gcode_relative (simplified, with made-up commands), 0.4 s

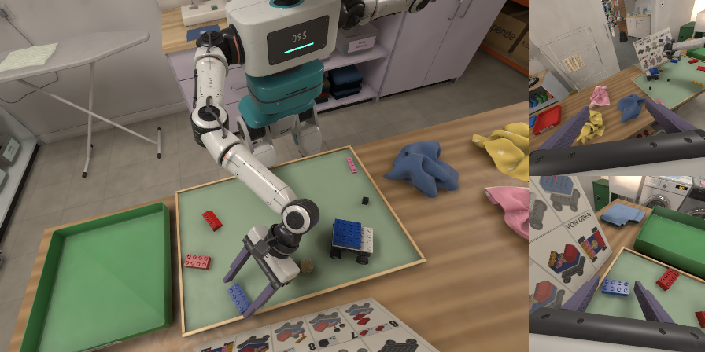R 658 -438 49, 13 -70 -70, -98 -18 0, 81. L 335 368 409, 76 -34 -55, -48 -87 -13, 128. Base. Camera 815 -379 674, -57 17 -80, 41 91 -9

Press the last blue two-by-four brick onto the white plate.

T1 G91 G1 X0.3 Y-3.2 Z-12.5 A0.0 B0.0 C0.0 S41.2
